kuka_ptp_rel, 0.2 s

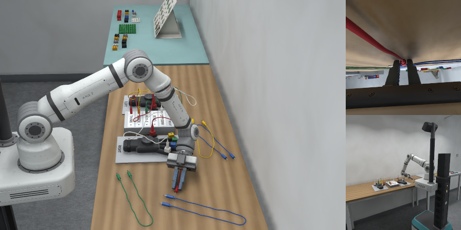R joints -5 60 93 -47 71 -24, 542 -112 15, -36 -73 -57, 90 -45 0, 14. Torso joints 503. Base. Camera 247 -1302 1051, 19 84 -51, 98 -22 1

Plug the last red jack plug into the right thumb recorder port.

PTP_REL {A1 0.00, A2 -0.04, A3 0.05, A4 -0.01, A5 -0.02, A6 0.01}
GRIP(0.4)
